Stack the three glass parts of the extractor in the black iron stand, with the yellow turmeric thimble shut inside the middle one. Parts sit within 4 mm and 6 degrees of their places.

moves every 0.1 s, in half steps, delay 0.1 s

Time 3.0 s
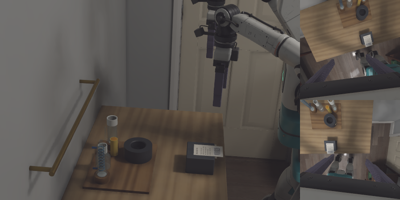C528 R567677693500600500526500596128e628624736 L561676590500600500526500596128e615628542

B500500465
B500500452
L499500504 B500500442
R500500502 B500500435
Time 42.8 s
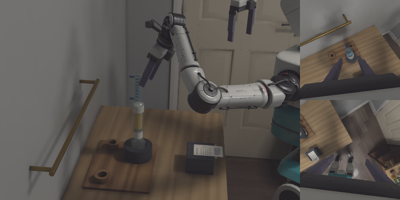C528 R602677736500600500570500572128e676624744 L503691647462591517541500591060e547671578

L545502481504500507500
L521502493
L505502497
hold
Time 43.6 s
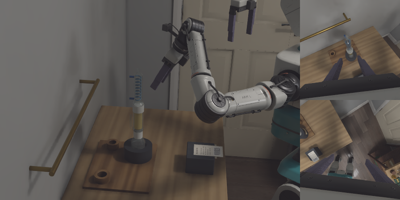C528 R602677736500600500570500572128e676624744 L511691643457588520541500591060e552674569

hold
hold
hold
hold
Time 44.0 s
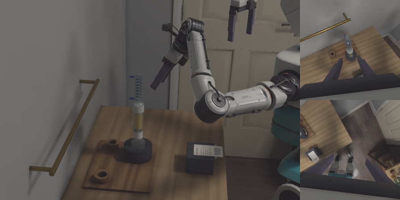C528 R602677736500600500570500572128e676624744 L511691643457588520541500591060e552674569

done
